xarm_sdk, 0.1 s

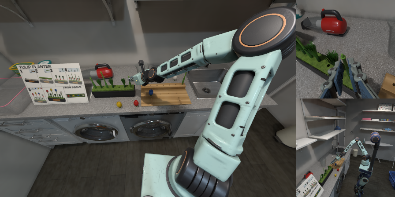R 564 312 182, 54 63 -56, 76 -65 0, 13. Base. Camera -3 142 652, 64 6 -77, 9 -100 0
arm.set_servo_cartesian([564.3, 311.7, 182.4, 179.8, -56.1, 49.5])
arm.set_gripper_position(82)
base.move(0.0, 0.0, 0.0)

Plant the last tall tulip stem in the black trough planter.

arm.set_servo_cartesian([546.6, 285.0, 201.4, 179.8, -56.1, 49.0])
arm.set_gripper_position(222)
